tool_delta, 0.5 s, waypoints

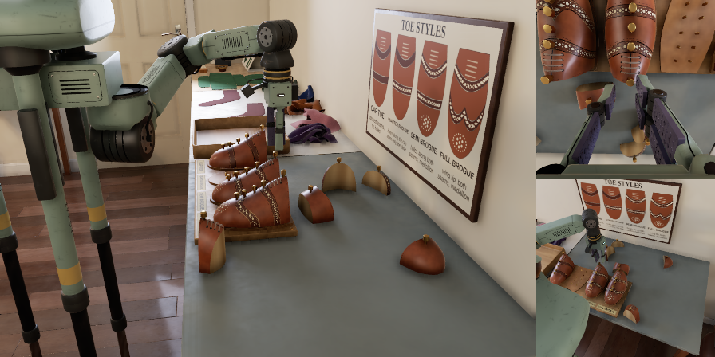R 18 344 1056, 0 100 0, -17 0 99, 26. Base. Camera 1312, -1 39 92, 100 1 0

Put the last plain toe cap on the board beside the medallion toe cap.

R428398499500499435500 B500500500
